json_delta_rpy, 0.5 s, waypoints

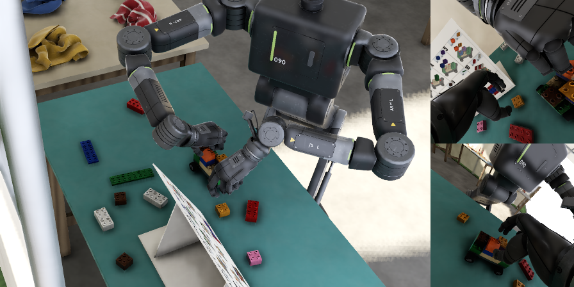R 350 -131 114, -29 8 -95, -83 48 29, 44, tips 15 18 124, 24 76 125, 7 77 125, -10 40 66, -22 40 59. L 459 -25 102, 0 0 -100, -75 66 0, 45, tips 15 -17 124, 24 -76 125, 6 -77 125, -10 -40 66, -22 -39 60. Base. Camera 1529 339 1341, -68 -26 -69, -43 90 8

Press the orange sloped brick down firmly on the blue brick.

{"right": {"position": {"x": -0.7, "y": -1.9, "z": -1.3}, "rotation": {"roll": -0.1, "pitch": -0.2, "yaw": 0.0}, "grip": 0.45, "thumb": {"thumb_x": 0.1, "thumb_y": 0.5, "thumb_z": 0.1}, "index": {"index_x": 0.0, "index_y": 0.1, "index_z": 0.0}, "middle": {"middle_x": 0.0, "middle_y": -0.1, "middle_z": 0.0}, "ring": {"ring_x": 0.1, "ring_y": -0.1, "ring_z": 0.2}, "little": {"little_x": 0.8, "little_y": -1.0, "little_z": 0.8}}, "left": {"position": {"x": 0.0, "y": -0.2, "z": -0.1}, "grip": 0.46, "thumb": {"thumb_x": 0.1, "thumb_y": 0.2, "thumb_z": 0.0}, "index": {"index_x": 0.0, "index_y": -0.1, "index_z": 0.0}, "middle": {"middle_x": 0.0, "middle_y": -0.1, "middle_z": 0.0}, "ring": {"ring_x": 0.0, "ring_y": 0.0, "ring_z": 0.1}, "little": {"little_x": 0.5, "little_y": 0.2, "little_z": -0.8}}, "base": {"forward": -0.1, "left": 0.0, "turn_left": 0.0}}
